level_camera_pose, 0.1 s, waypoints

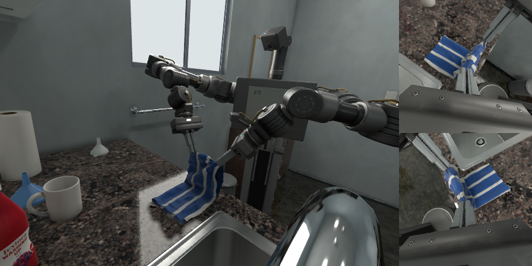R -6 259 635, 31 82 -48, -84 1 -54, 3. L 87 259 554, -63 74 22, 33 0 94, 2. Camera 396, 2 29 96, 100 -7 0
R498565409531582452416501446003 L522565389437574522533500594002

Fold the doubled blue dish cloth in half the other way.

R481580388530582450414500449001 L505581369429568515521500598000
